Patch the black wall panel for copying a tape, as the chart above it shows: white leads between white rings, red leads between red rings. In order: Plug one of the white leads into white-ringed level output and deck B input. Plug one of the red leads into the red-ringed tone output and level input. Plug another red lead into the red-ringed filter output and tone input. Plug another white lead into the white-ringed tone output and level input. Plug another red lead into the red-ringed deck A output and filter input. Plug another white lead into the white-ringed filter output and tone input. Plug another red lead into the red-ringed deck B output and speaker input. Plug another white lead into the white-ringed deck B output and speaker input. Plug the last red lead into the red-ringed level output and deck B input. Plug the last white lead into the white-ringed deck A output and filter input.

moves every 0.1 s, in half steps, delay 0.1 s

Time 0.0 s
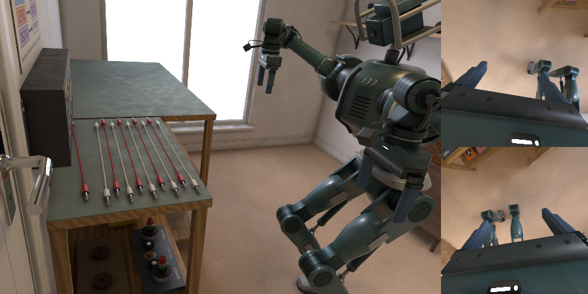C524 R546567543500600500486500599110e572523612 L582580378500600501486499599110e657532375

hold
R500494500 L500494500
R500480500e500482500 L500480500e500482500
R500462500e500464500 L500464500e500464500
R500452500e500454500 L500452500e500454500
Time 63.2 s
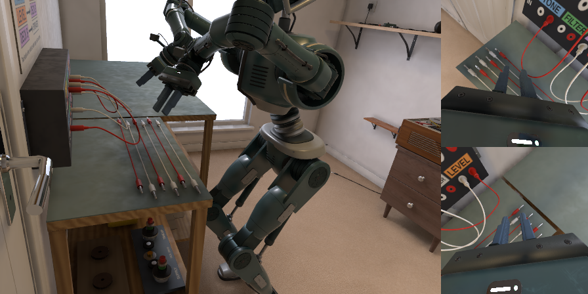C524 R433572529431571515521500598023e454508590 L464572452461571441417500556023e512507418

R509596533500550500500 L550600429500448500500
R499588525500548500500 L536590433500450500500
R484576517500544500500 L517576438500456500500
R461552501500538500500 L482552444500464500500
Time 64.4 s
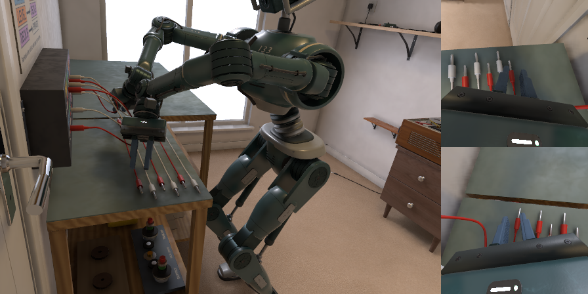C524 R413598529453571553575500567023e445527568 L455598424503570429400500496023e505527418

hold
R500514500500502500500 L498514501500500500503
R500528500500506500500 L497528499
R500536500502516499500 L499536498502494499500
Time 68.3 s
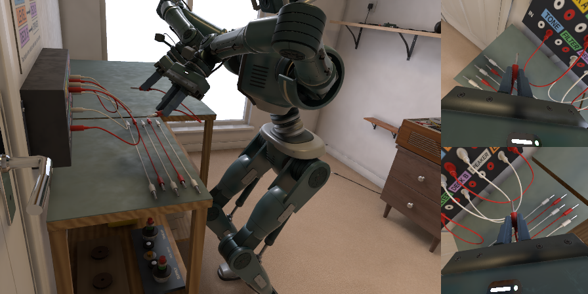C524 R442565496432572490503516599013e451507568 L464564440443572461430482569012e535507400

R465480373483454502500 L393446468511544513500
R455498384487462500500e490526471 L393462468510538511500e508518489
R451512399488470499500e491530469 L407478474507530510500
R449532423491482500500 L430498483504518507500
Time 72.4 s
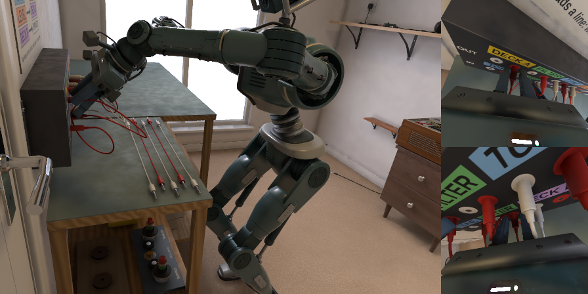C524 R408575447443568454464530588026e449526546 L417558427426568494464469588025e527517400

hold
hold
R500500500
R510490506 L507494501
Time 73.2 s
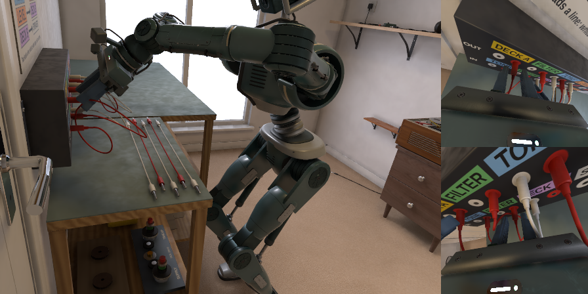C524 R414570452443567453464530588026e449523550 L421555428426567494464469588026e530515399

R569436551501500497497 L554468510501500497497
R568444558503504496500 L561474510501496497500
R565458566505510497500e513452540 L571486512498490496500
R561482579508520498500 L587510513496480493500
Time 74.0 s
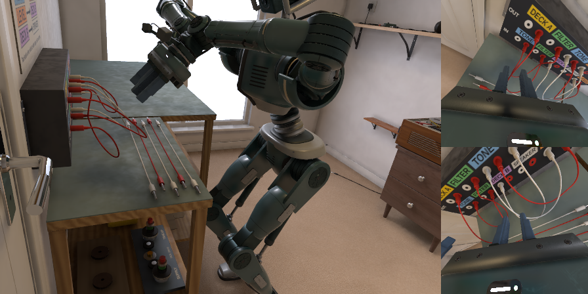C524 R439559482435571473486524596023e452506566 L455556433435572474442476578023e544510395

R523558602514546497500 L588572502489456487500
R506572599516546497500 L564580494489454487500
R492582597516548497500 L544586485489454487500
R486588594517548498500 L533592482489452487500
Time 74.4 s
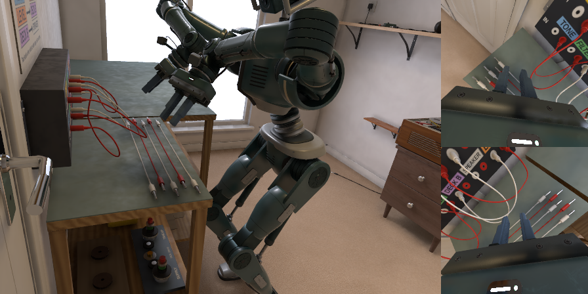C524 R443571503432573502518514597023e451507567 L472571433453573451419486557023e538508398

R484590590515548499500 L530592479491452486500
R484586586514548497500 L528588480492454488500
R479580579513548498500e487544500 L520580477491454491500
R467562556511548499500 L498564474494454492500
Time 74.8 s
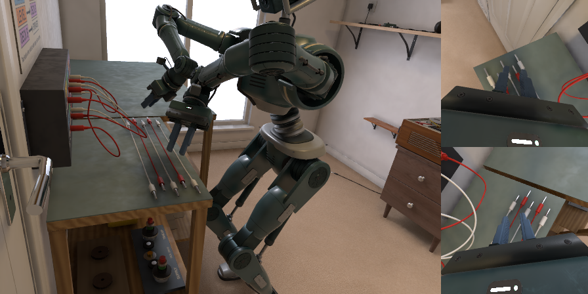C524 R439589522439572532550504586023e448517566 L478589428479572434404496527023e523516403

R452544530508546498500 L474546470496454493500
R441526502504546498500 L454526469498458496500
R436512487502542499500 L442510468499462498500
R447502483500532500500 L447502474500470500500
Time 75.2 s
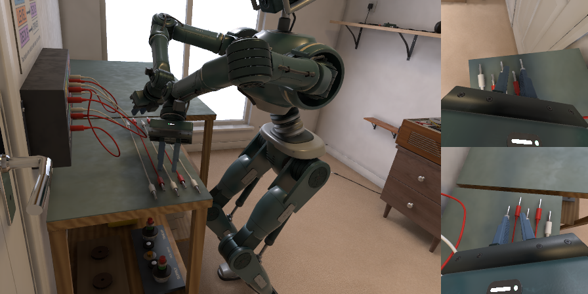C524 R429597527454570554576500564023e446524564 L471598422504571429400500495023e514524409

R465500488500522500500 L465502484500480500500
R483500493 L483500493
hold
hold
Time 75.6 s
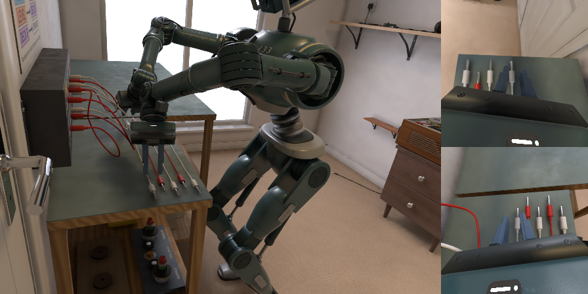C524 R423597524462570560585500553023e446527559 L465598419513571430402501482023e509527412

hold
hold
R500512500 L500512500501498502500
R499526503498502501500 L500526500
R499538503500504500500 L499536498500496500500
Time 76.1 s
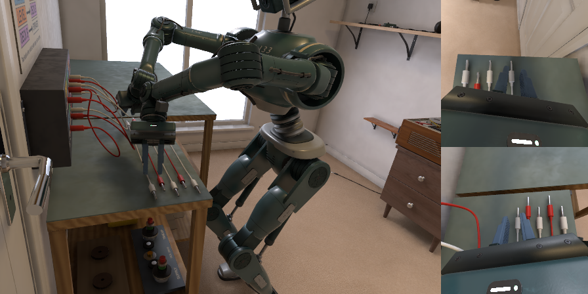C524 R423598524462570560584500554023e446527559 L465599419512571431402500482023e509527412

R501540502500506500500 L498538501500496500500
R500536500 L498536501500496500500
R500528500 L500530500
R500522500 L500522500
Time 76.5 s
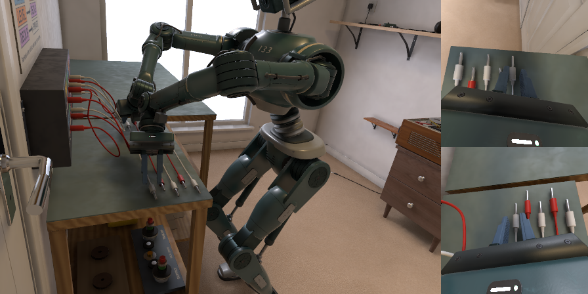C524 R422606525464570561586500551023e446532557 L465606419514571431402500480023e508532413

R500516500 L500516500
R500510500 L500510500
hold
hold
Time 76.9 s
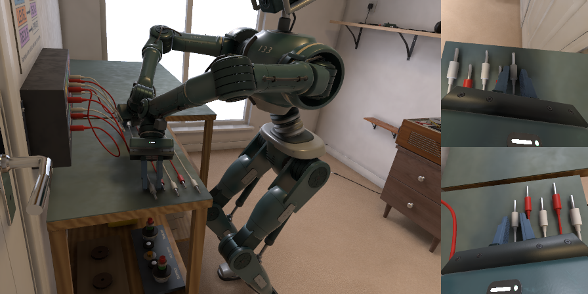C524 R422609525463570561586500551023e446534556 L465610419514571431402500479023e507534414

R500504500499502498477 L500502500500500500477
hold
hold
hold
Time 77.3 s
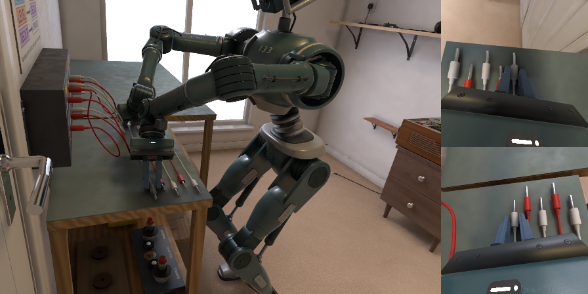C524 R423609525464571561586500550016e446534556 L465610419514571431402500479013e507534414

hold
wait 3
R498496501 L499496498
R498486501498498501500 L499486498
R502466499500492500500 L503466501500506500500
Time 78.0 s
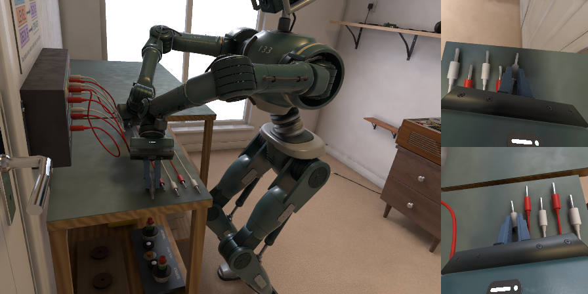C524 R422608525464571561586500551013e446534556 L465609419514571431402500479012e507534414

R506450499500482500500 L505450506500512500500
R516440497500470500500 L511440514500524500500e519450489
R528438493500460500500 L517438525500536500500
R539436490501454502500 L524436535500546500500
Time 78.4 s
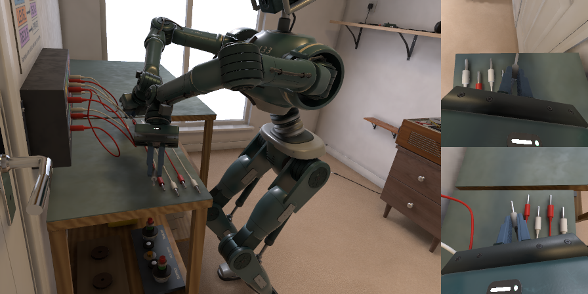C524 R425598524455571554577500564013e446527560 L466599421505571430400500492012e510527412

R547436482501450502500 L526438539500548500500
R548436466498450501500 L521436534501550502500
R546434444493452499500 L516434528504550505500
R545432418489452501500 L506432517507548510500
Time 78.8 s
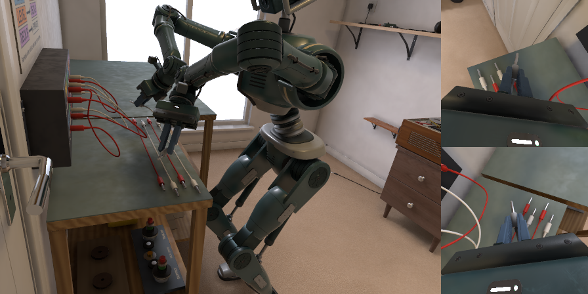C524 R434585519438571534549502587012e448517565 L471585429479571433404498528012e517516408

R546432398485452501500 L500430509511548513500
R545432387483452502500 L495428504511548513500
R542430386483452502500e518464473 L494430501511546513500
R526434385483454502500e515470477 L484440499511544513500
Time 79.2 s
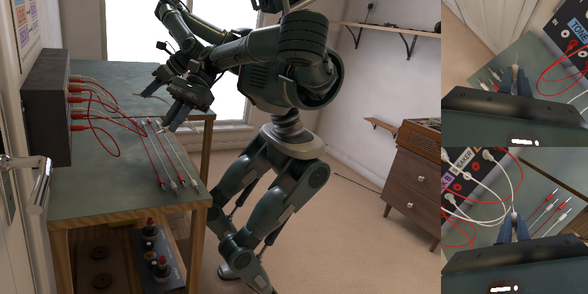C524 R443570498431572503517512598012e451509561 L471570430452572450420488558012e535509399

R506440384485458501500 L472452493511542513500
R478448382485460501500 L455468486510540511500
R456454381485462501500 L441480480509536509500
R444460385487466500500 L436488478509534509500
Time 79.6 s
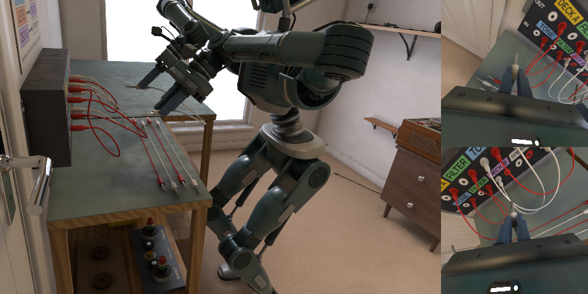C524 R443558473434571475487522597012e454505556 L464561429435571472442477578012e552513392

R439462389487468502500 L436492478507532510500e516518492
R445474405489474501500 L437504480506526508500e498512496
R452488423492480502500 L434518483505520506500e479508502
R461508448494488501500 L434538488504512503500e460512504
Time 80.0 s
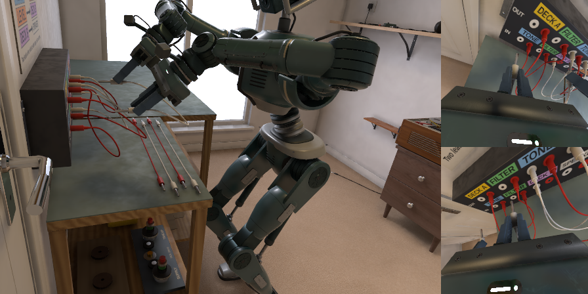C524 R432551452441568457468529590012e453509550 L451561424427568490460470587012e555517390

R466522467 L436550491
R472530478 L439556494
R473528482 L442554495
R482522486 L456542497
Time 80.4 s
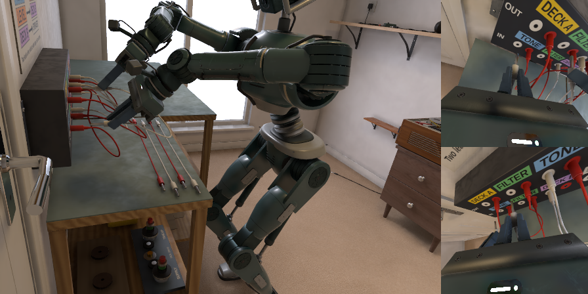C524 R425555444443567453464531588012e453513545 L437571423426567494464469588012e546520391

R489514492 L470528499
L487514500
R497502499
hold
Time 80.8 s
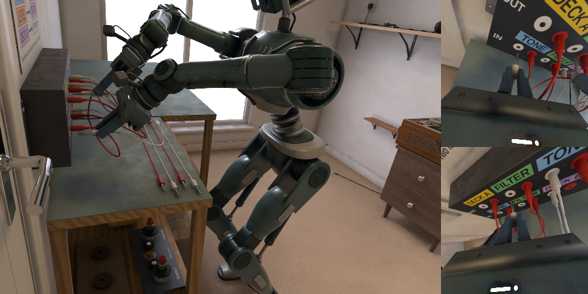C524 R423558443443567453464531588012e453516543 L432576422426567494464469588012e539522393

hold
R490500498 L491502495
R481500494 L483502493
R476500492 L478502491
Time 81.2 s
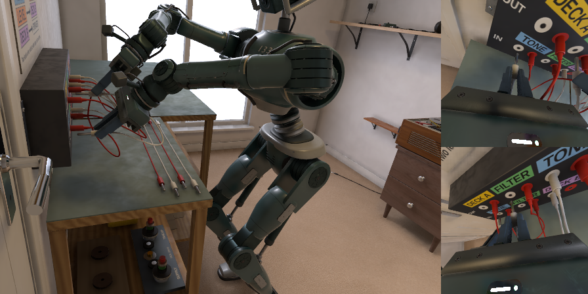C524 R422558443442567453464531588012e453516543 L431576422426567494464469588012e538522393

R480500490 L480500492
R480500490 L480500492
R477500489 L478500491
R471500490 L473500486
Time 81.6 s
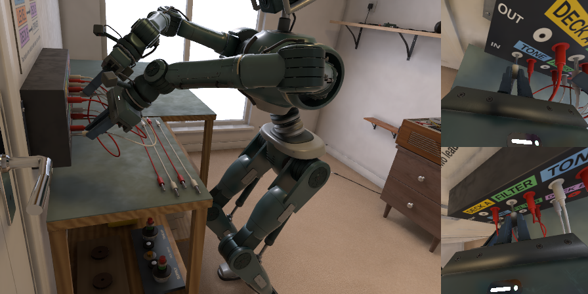C524 R418558440443567453464531588012e453517541 L426576420426567494464469588012e535522394

R471500490 L472500487
R468500489 L468500484498500501500
R468500489 L469500486e481496511
R465500488 L468500484e483496511
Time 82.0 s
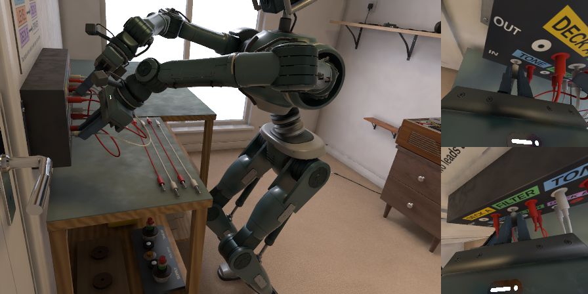C524 R414558439444568454464531588012e454519538 L423576418427568494464469588012e532522396

R471500490 L474500488
L480500490
hold
hold
R489500496 L488500495
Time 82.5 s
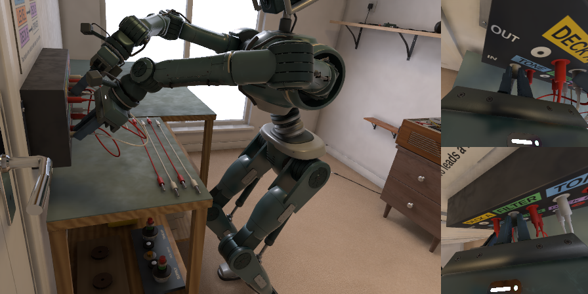C524 R412558438444569454465531588012e454520537 L421576418427568494464469588012e530522397

R496498500497500504514 L496498497500498504514
R497498499 L497498499
hold
hold
